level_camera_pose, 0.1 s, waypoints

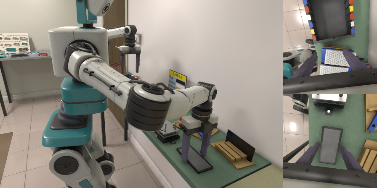R 215 479 583, 0 100 0, 92 0 39, 78. L -66 323 1204, 0 100 0, 90 0 44, 91. Base. Camera 500, 1 37 93, 100 -2 0
R554620396500600500592500539078 L483581551500600500590500544091 B500500500

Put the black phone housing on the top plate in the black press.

R554621396500600500592500539078
